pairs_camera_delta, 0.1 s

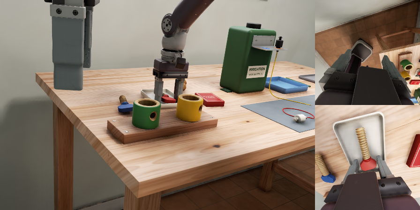R 31 -16 973, -9 95 31, 91 -5 41, 55. L -98 -45 377, -10 94 33, -12 -34 93, 94. Camera 1172, 10 -94 -33

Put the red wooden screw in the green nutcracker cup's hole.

R: position x=+0 y=+0 z=+0 rotation rx=-0.1 ry=+0.0 rz=+0.0 grip=+1 | L: position x=+0 y=+0 z=+0
